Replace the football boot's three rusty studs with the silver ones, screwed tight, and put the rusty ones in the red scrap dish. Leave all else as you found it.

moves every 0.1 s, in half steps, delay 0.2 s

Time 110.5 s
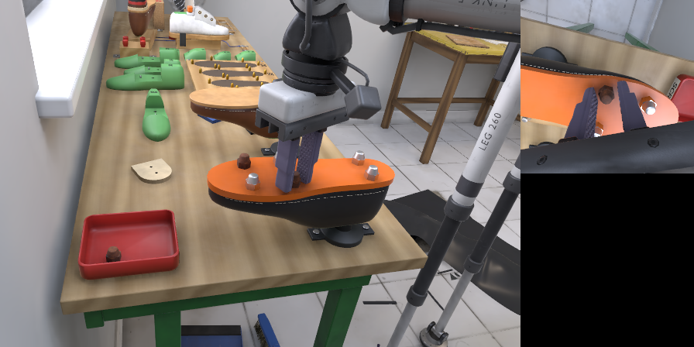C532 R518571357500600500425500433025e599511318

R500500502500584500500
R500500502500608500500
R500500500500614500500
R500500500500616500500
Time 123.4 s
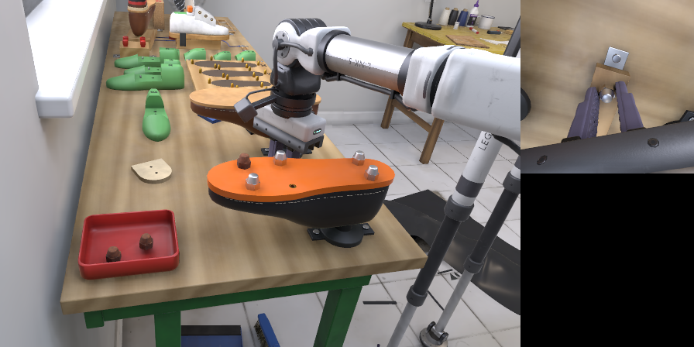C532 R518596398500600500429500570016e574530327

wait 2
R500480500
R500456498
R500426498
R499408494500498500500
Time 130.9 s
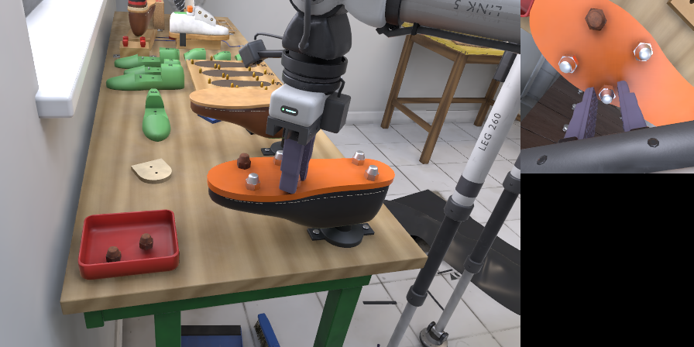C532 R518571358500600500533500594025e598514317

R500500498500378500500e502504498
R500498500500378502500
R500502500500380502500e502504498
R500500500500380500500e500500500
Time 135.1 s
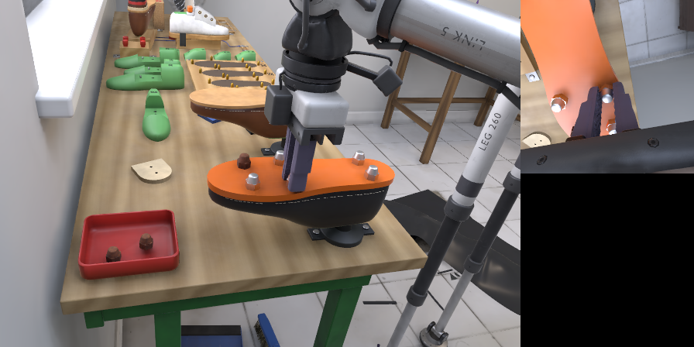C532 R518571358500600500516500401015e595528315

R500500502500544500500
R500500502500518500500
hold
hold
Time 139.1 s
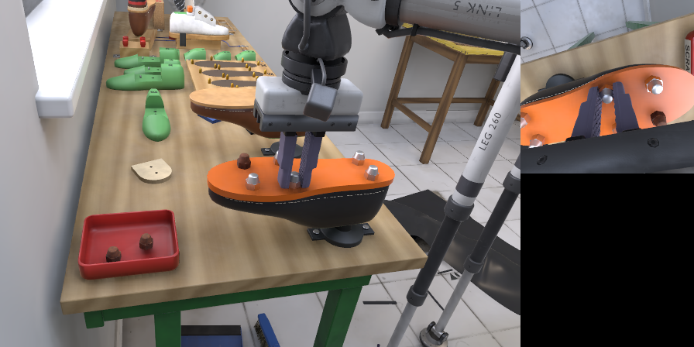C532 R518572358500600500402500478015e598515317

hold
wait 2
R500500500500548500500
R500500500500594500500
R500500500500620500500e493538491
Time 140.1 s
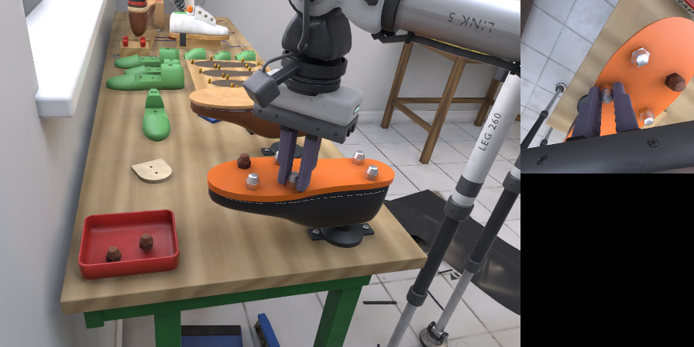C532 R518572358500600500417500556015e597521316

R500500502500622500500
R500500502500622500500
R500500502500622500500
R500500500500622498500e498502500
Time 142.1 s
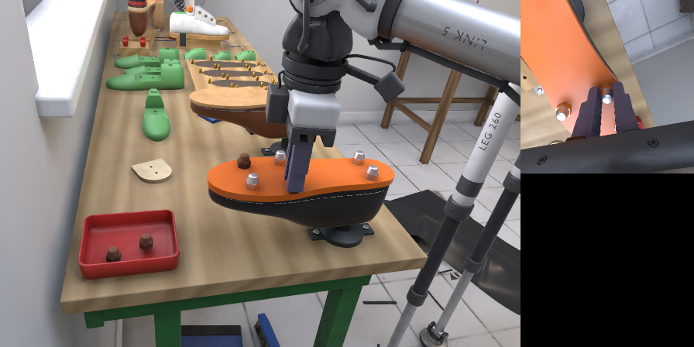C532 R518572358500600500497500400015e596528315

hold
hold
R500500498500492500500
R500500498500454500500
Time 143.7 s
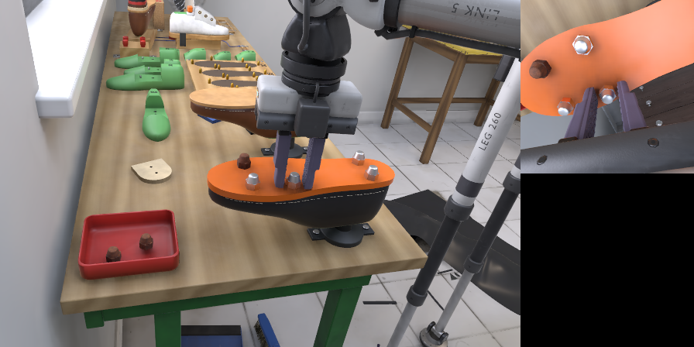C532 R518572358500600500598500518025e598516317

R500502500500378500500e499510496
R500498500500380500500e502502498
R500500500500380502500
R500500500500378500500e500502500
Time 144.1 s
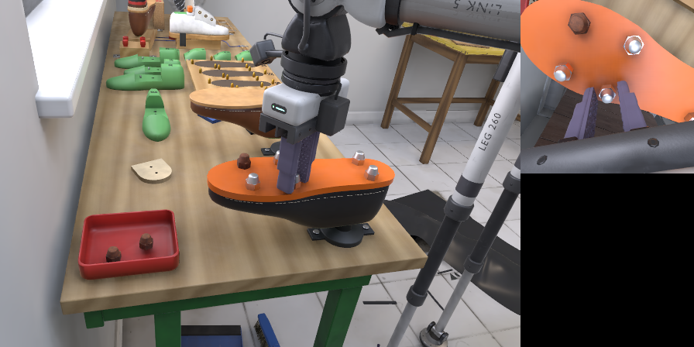C532 R518572358500600500552500585025e598514318

R500500500500378500500e500504498
R500502500500380500500e500504498
R500500500500380500500e500504498
R500500500500378500500
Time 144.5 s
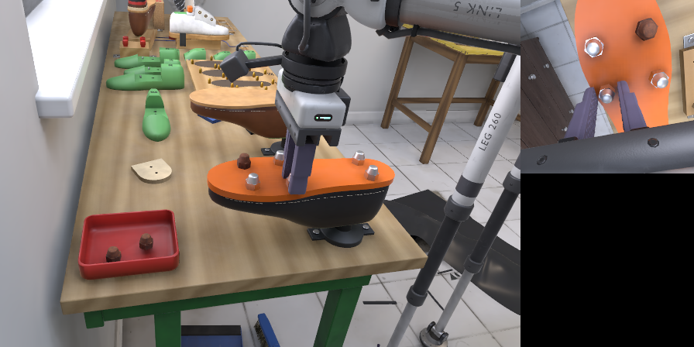C532 R518572358500600500472500596025e598515317

R500500500500378500500e500500500
R500500500498378500500e500500500
R500500500500384500500
R500498500500406500500e502492502
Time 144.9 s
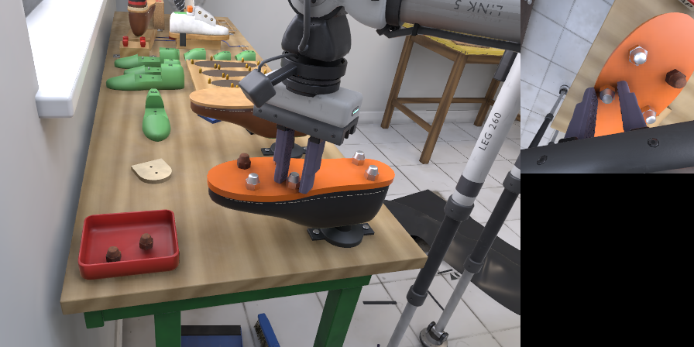C532 R518572358500600500410500544025e598514317

R500498500500432500482e499512496
R500500500500458500500
R500502500500476500500
R500500500
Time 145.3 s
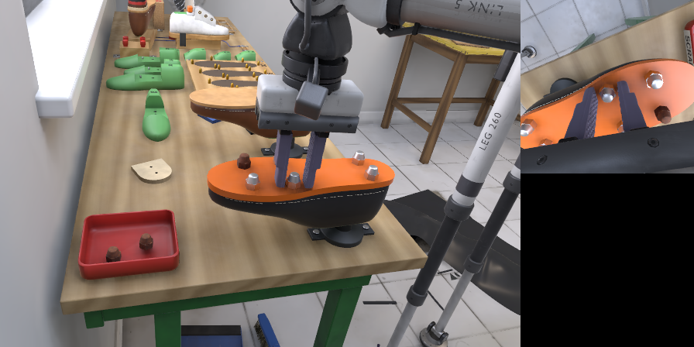C532 R518572358500600500401500485025e598514317

R500500500500496500500
R500500500
R500500500500500500500
hold
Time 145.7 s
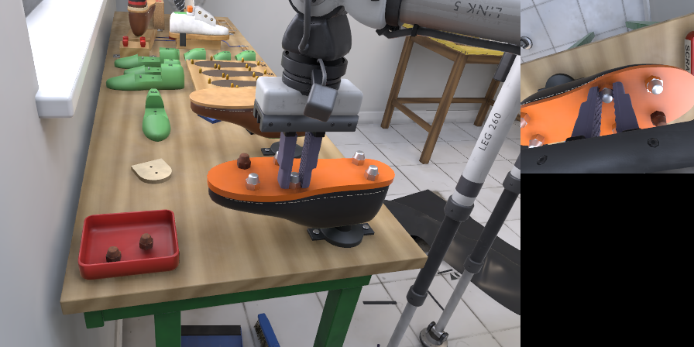C532 R518572358500600500402500478015e598515317

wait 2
R500500500500546500500e497520494
R500500500500592500500
R500500500500620500500
R500500500500622500500
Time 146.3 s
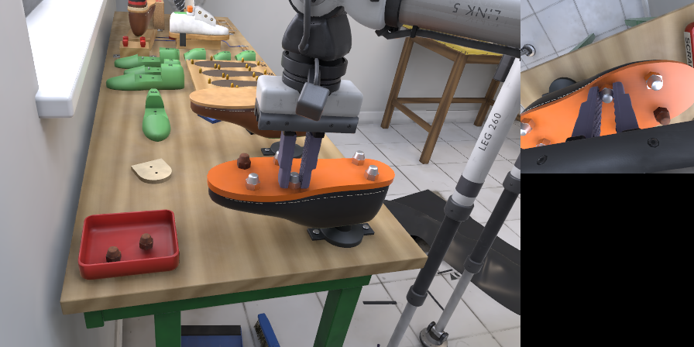C532 R518572358500600500400500497015e598516317

R500500500500622500500
R500500500500620500500
R500500500500620500500
R500500500500622500500
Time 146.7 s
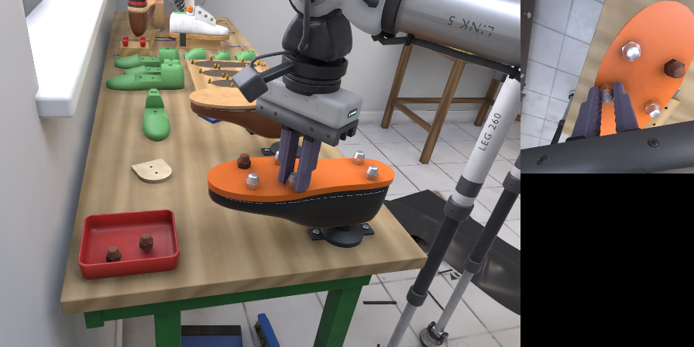C532 R518572358500600500431500572015e597522315

R500500502500622500500e492530497
R500500502500622500500
R500500502500622500500e500498500
R500500500500622500500
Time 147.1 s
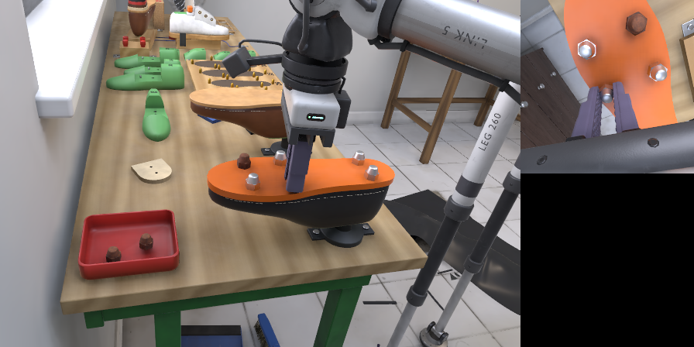C532 R518572358500600500507500600015e596527315

R500500500500620500500
R500500502500620500500
R500500502500622500500e500488502
R500500502500622500500
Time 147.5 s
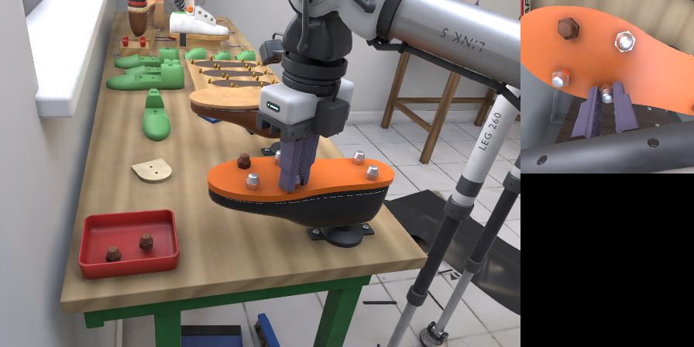C532 R518572358500600500578500562015e595529315

R500500502500622500500
R500500502500622500500
R500500502500622500500e502490502
R500500502500620500500e504484501
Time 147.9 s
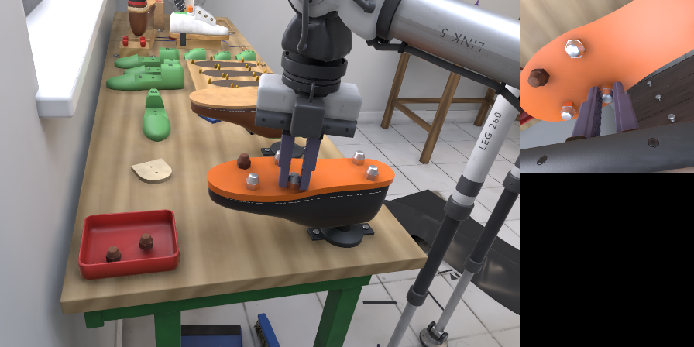C532 R518572358500600500599500484015e595529315

R500500502500620500500
R500500502500622500500
R500500502500622500500e498502500
R500500502500618500500e502488502
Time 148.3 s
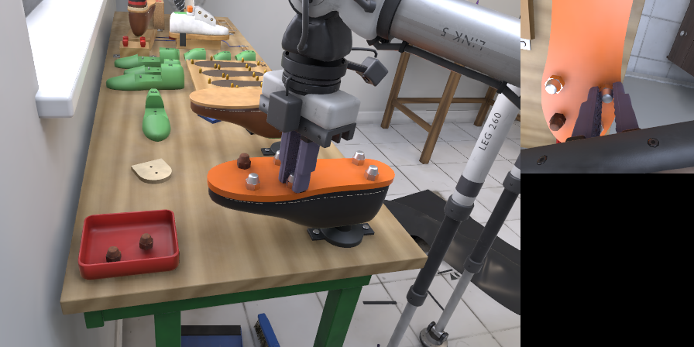C532 R518572358500600500555500416015e596528315

R500500502500600500500
R500500502500578500510
R500500502500544500500
R500500502500518500500
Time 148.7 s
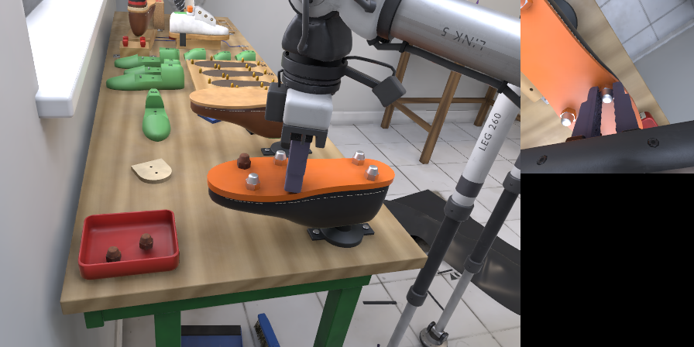C532 R518572358500600500483500401015e596528315

R500500500
R500500498500492500500
R500500498500452500500
R500500500500410500500
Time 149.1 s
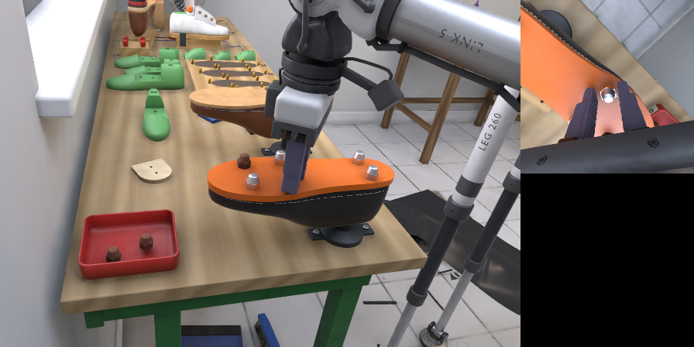C532 R518572358500600500470500405025e595529315

R500500500500386500500
R500500500500380500500
R500500498500378500500
R500500500500378500500
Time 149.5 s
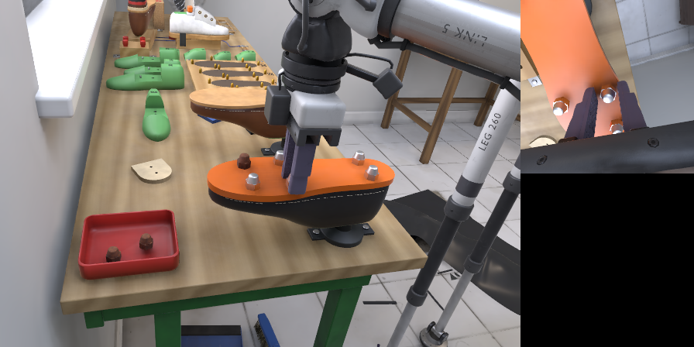C532 R518572358500600500529500404025e596526315

R500500500500378500500
R500500500500378500500
R500498500500380500500
R500500498500380502500
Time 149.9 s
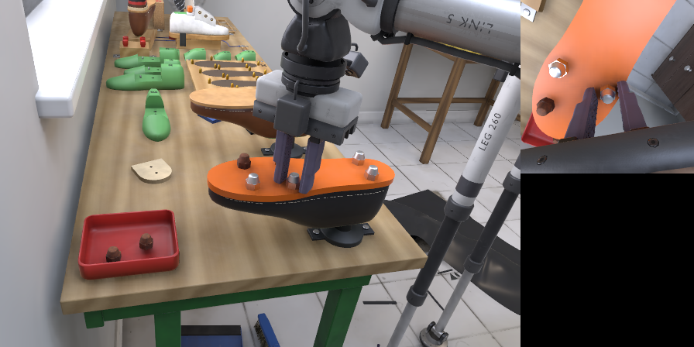C532 R518572358500600500591500458025e597521316

R500500500500378502500
R500500500500378500500e502490502
R500500500500380500500
R500500500500380500500e500504498
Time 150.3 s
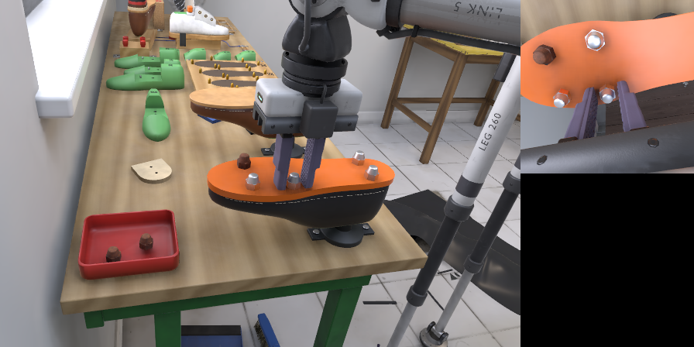C532 R518572358500600500592500539025e598515317

R500500500500378500500e502504498
R500500500500378502500
R500500500500380500500e500506498
R500498500500380500500
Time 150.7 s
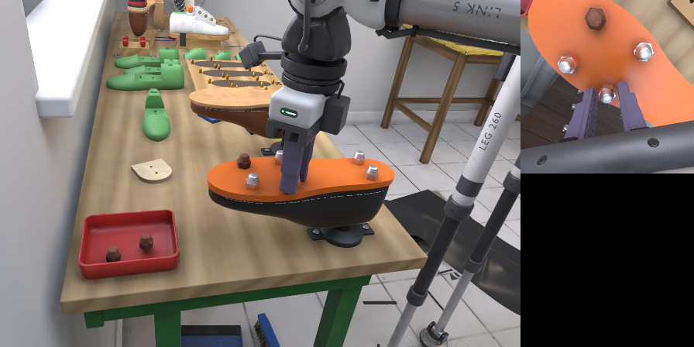C532 R518572358500600500533500594025e598515317

R500500500500378500500e500500500
R500500500500378500500e500502500
R500500502500378500500
R500500500500380500500e500500500
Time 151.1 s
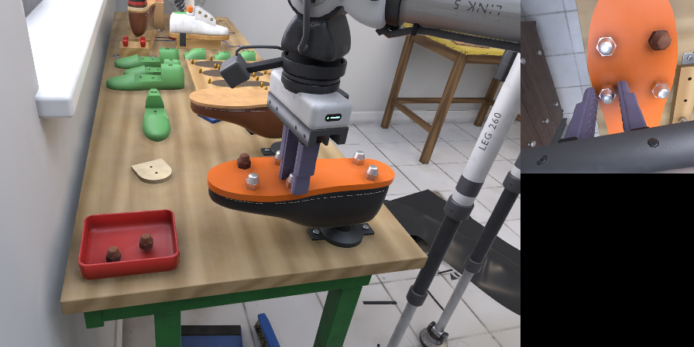C532 R518572358500600500452500588025e598514318

R500500500498380500500e500504498
R500502500500384500500
R500500500500404500500e502494502
R500498500500432500482e499512496
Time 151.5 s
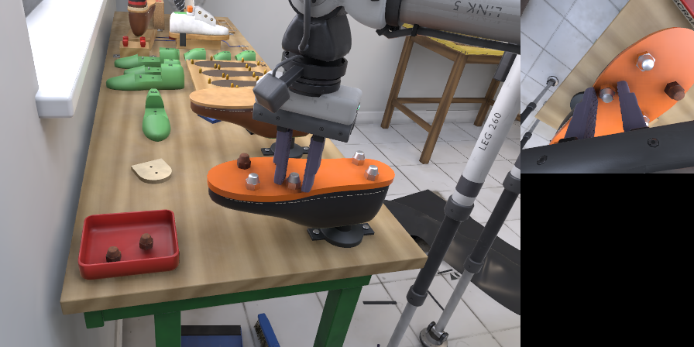C532 R518572358500600500403500525025e598515317

R500500500500458500500
R500502500500476500500
hold
R500500500
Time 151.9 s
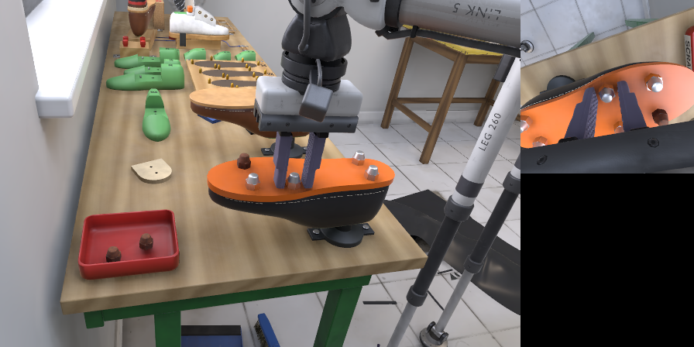C532 R518572358500600500402500481024e598516317

R500500500500500500500
hold
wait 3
R500500500500544500500
R500500500500590500500e493528493
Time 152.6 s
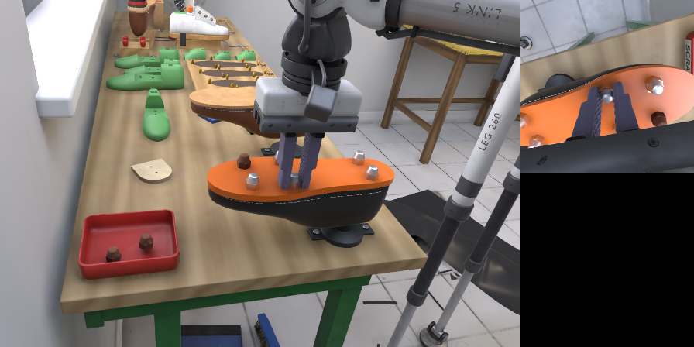C532 R518572358500600500402500478015e598515317

R500500500500616500500
R500500500500616500500
R500500500500616500500
R500500500500616500500
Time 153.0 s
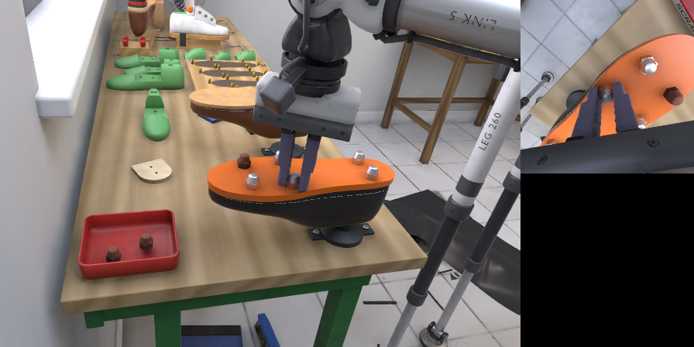C532 R518572358500600500407500536015e597519316

R500500500500618500500e490530497
R500500500500618500500
R500500500500618500500
R500500502500616500500
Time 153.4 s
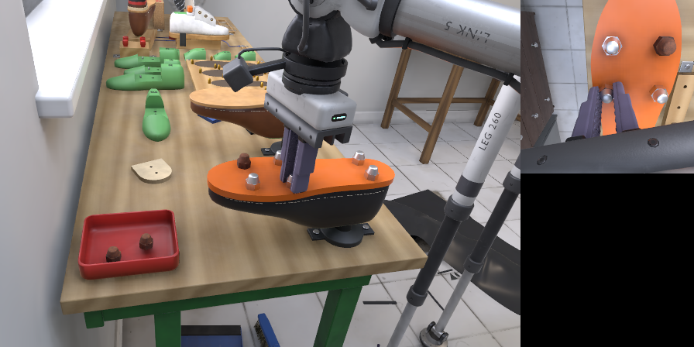C532 R518572358500600500461500592015e596525315

R500500502500616500500e498504500
R500500502500618500500e500490502
R500500500500618500500
R500500502500618500500
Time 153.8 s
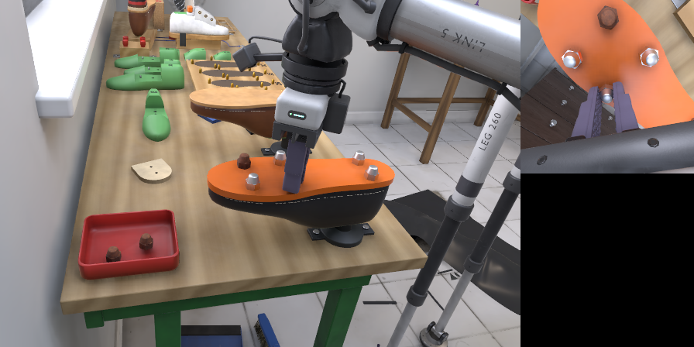C532 R518572358500600500539500592015e595528315

R500500502500616500500
R500500502500616500500e500490502
R500500502500618500500
R500500502500618500500
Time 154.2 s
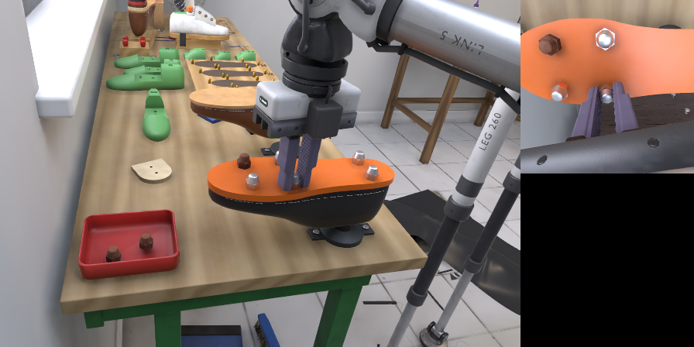C532 R518572358500600500593500536015e595529314

R500500502500618498500e496506501
R500500502500616500500e502486502
R500500502500616500500
R500500502500614500500
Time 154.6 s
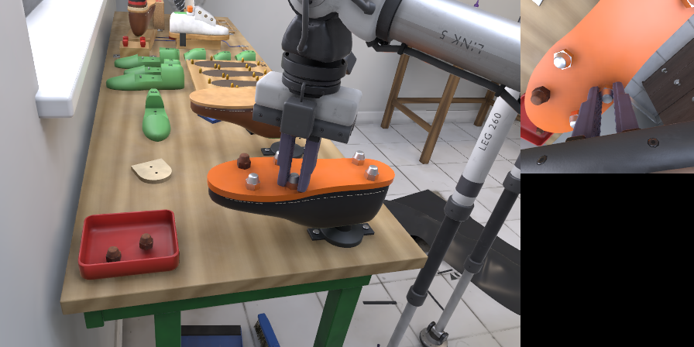C532 R518572358500600500590500457015e595529314

R500500502500600500500
R500500502500580500500
R500500502500548500500
hold
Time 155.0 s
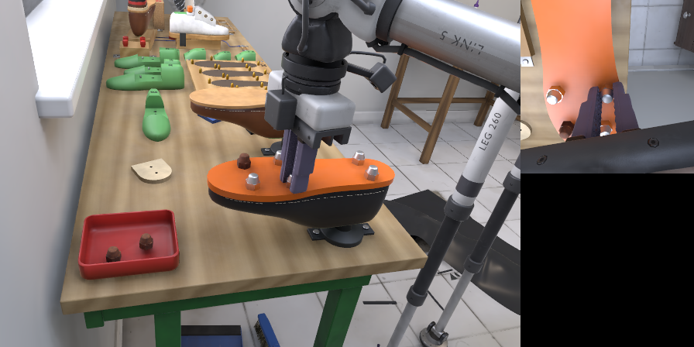C532 R518572358500600500540500408016e595529314

hold
R498500500500504500500
hold
hold
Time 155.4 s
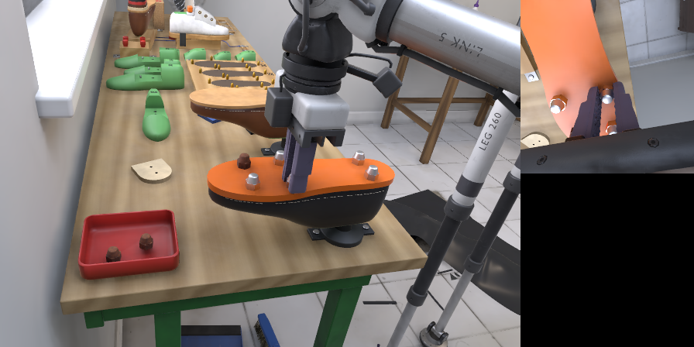C532 R518572358500600500527500404016e595530314

R498500502500502500510
R498500502500502500509
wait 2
R500500498
hold
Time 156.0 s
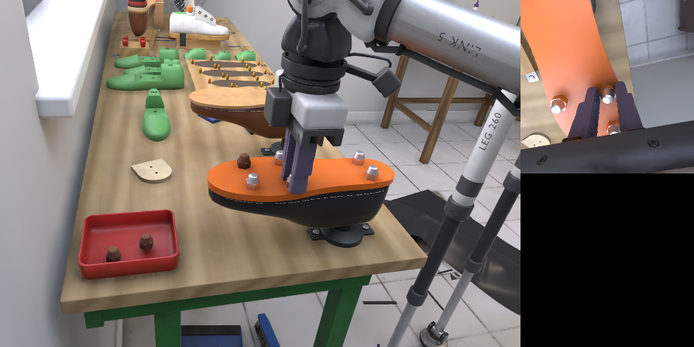C532 R518572358500600500526500403025e595530315

R502492498e504484501
R500478500e507460505
R496464502500508500500e501452510
R489452507500522500500e490462513
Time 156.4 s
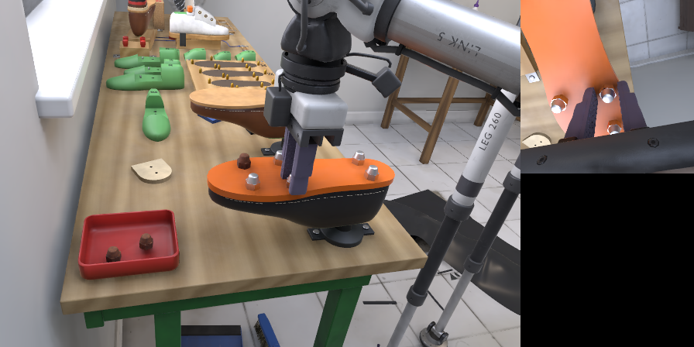C532 R518572358500600500525500403025e595530315

R476456515500534500500
R461470523500538500500
R449486531500538500500
R446494533500538500500
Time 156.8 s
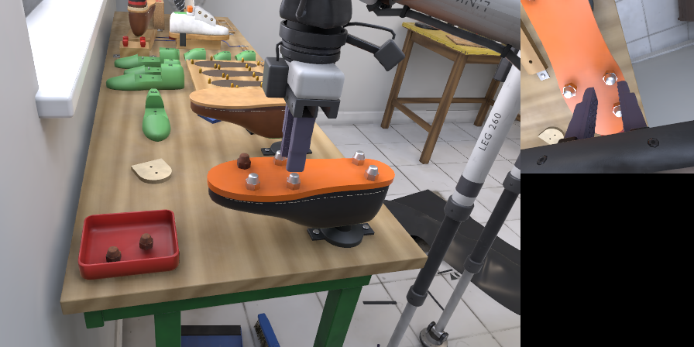C532 R516563359500600500513500401025e593522317

R449498529500538500500
R459500523500538500500
R472502516498528502500
R487502508498514502500
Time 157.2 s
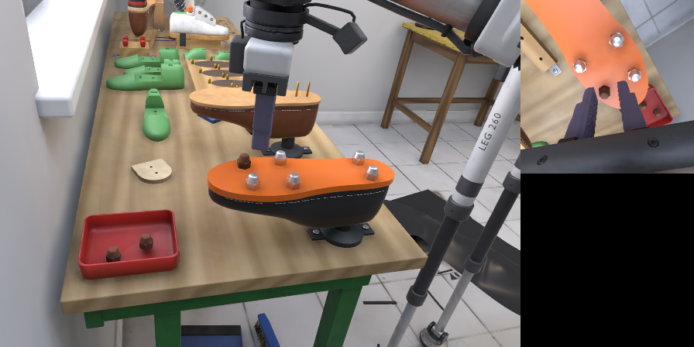C532 R506561365501600500486500401025e582522323

R496500502500504500500
R500500500
hold
R502504500
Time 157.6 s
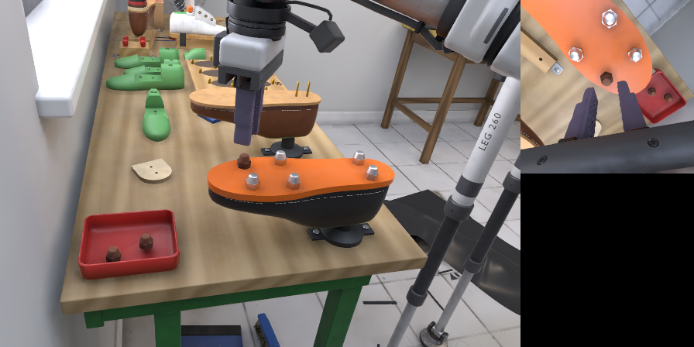C532 R502561367500600500473500404025e579523325

R502522500
R500542500500498500500
R500548500
R500538500
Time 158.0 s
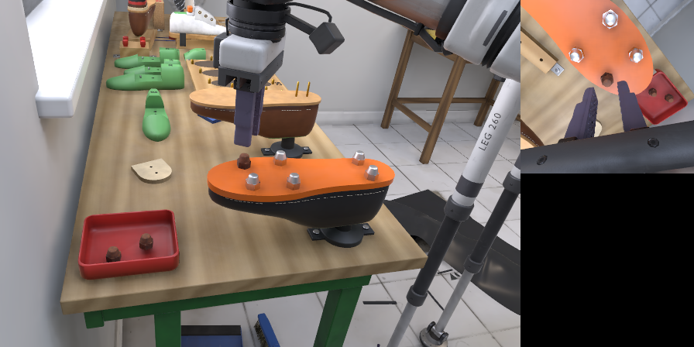C532 R502563367500600500473500404025e579523325

R500526502
R500516500
hold
hold
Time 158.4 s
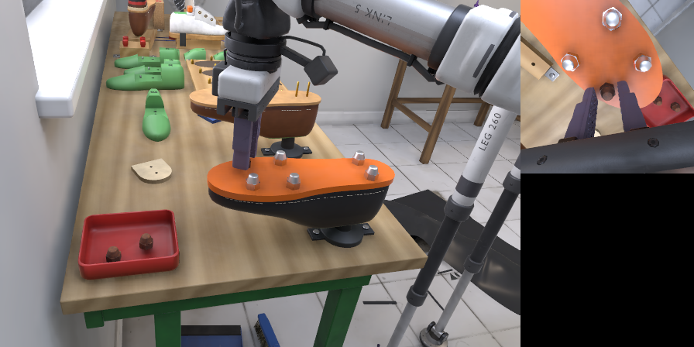C532 R502571367500600500474500403025e579527324

hold
R500500500500500502482
hold
hold
hold
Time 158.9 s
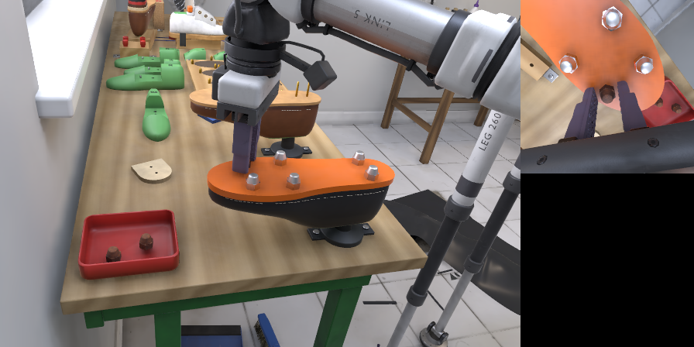C532 R502572367500600500474500403025e579528324

hold
hold
hold
hold
